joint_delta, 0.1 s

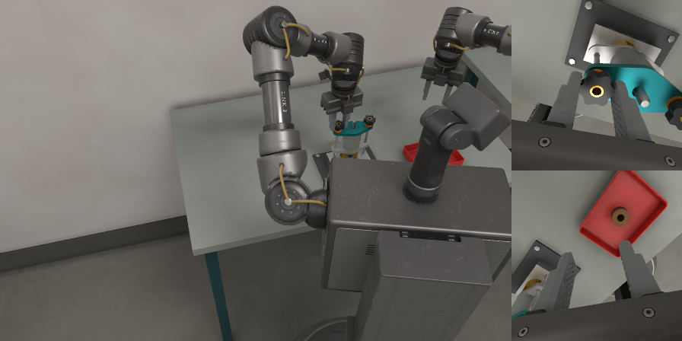R joints 125 7 -129 77 -65 41 -5, 600 -143 232, 0 0 -100, -30 -95 0, 46. L joints 131 14 -128 109 -53 29 -152, 494 142 197, 0 0 -100, 45 -89 0, 32. Torso joints 684. Base. Camera -578 223 1172, 66 11 -74, 12 -99 -4

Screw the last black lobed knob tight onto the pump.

L501499497500503501466492
